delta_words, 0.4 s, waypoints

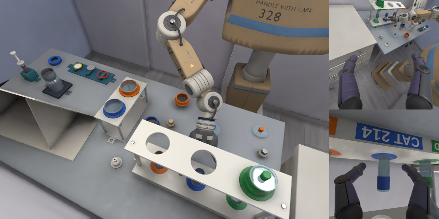R 97 628 203, -16 57 -81, 98 0 -20, 86, tips 0 -52 146, 0 51 147. L 712 330 411, -77 61 -20, -50 -36 79, 126, tips 0 75 146, 0 -74 147. Base. Camera 688, -1 80 59, 100 2 0

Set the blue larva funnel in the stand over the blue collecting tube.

R left 6 up 15 away 61 tipaway 1 cw 1 open 1t500500500i500500500 L right 0 B500500500
